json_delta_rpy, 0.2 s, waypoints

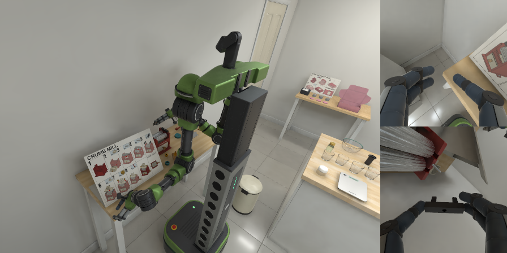R 470 63 227, 24 89 -38, -66 44 61, 61, tips 0 -40 146, 12 35 146, -12 41 147. L 170 592 46, 41 50 -77, 78 -63 0, 32, tips 0 25 145, 12 -24 146, -12 -24 147. Base. Camera -421 886 981, 49 -69 -53, -76 -64 11

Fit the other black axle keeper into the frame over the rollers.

{"right": {"position": {"x": -7.2, "y": 19.9, "z": -7.8}, "rotation": {"roll": -19.5, "pitch": -7.6, "yaw": 19.6}, "grip": 0.36, "thumb": {"thumb_x": 0.0, "thumb_y": 4.3, "thumb_z": -0.7}, "index": {"index_x": 0.0, "index_y": -0.2, "index_z": 0.1}, "middle": {"middle_x": 0.0, "middle_y": -5.4, "middle_z": -0.2}}, "left": {"position": {"x": 0.1, "y": -0.5, "z": 0.3}, "rotation": {"roll": 0.4, "pitch": 0.4, "yaw": -0.2}, "grip": 0.25, "thumb": {"thumb_x": 0.0, "thumb_y": -0.2, "thumb_z": -0.1}, "index": {"index_x": 0.0, "index_y": -0.5, "index_z": -0.1}, "middle": {"middle_x": 0.0, "middle_y": 0.3, "middle_z": 0.0}}, "base": {"forward": 0.0, "left": -0.2, "turn_left": 0.0}}
